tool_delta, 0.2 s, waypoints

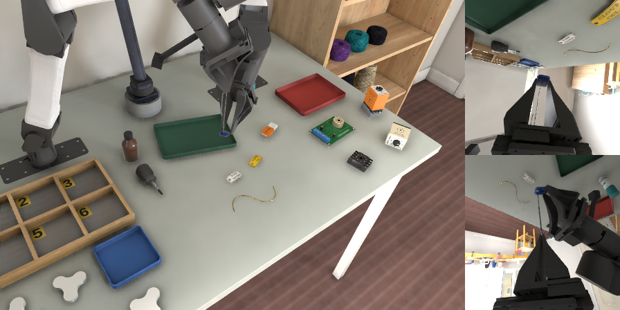R 21 463 656, 56 83 3, -7 1 100, 1. L 38 596 684, -32 56 -76, 92 -2 -40, 21. Camera 710, 6 71 70, 100 -8 0

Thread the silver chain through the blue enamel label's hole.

R500500500500500500500 L498499498500499499490
